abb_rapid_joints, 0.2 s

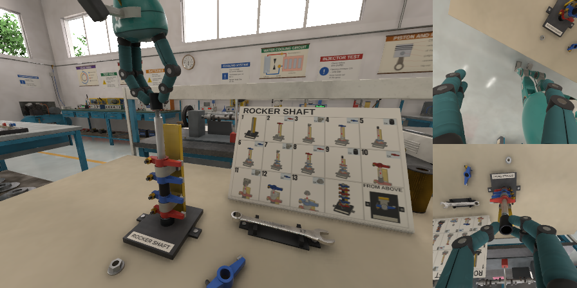R joints 115 4 -65 44 83 -99 -11, 508 148 294, 20 -5 -98, 25 97 1, 13, tips 0 -16 145, 12 14 146, -12 15 147. L joints 90 115 -54 126 -58 102 -42, 271 381 344, 0 1 -100, 16 -99 -1, 126, tips 0 75 145, 12 -74 147, -12 -74 147. Torso joints 480. Base. Head 5 15. Camera 201 8 284, 96 8 -26, 9 -100 0
T_ROB_R: MoveAbsJ [115.4,3.8,-64.9,44.4,83.2,-98.6,-11.3], vmax, fine, tool0;
T_ROB_R: g_MoveTo 12.9;
T_ROB_R: Set_thumb [0.0,-15.7,145.1];
T_ROB_R: Set_index [11.5,14.2,146.0];
T_ROB_R: Set_middle [-11.5,14.5,147.1];
T_ROB_L: MoveAbsJ [90.4,114.6,-54.5,126.0,-58.4,101.5,-42.0], vmax, fine, tool0;
T_ROB_L: g_MoveTo 126.1;
T_ROB_L: Set_thumb [0.0,75.1,145.4];
T_ROB_L: Set_index [11.5,-74.0,146.6];
T_ROB_L: Set_middle [-11.5,-74.0,146.6];
Set_torso [480.2];
Set_base [0.0,0.0,0.0];
Set_head [4.9,14.9];

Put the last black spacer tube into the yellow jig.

T_ROB_R: MoveAbsJ [114.3,3.8,-65.1,45.3,82.8,-98.1,-10.9], vmax, fine, tool0;
T_ROB_R: g_MoveTo 0.0;
T_ROB_R: Set_thumb [0.0,1.2,137.8];
T_ROB_R: Set_index [11.5,2.3,141.2];
T_ROB_R: Set_middle [-11.5,-1.2,141.1];
Set_base [0.0,0.1,0.0];
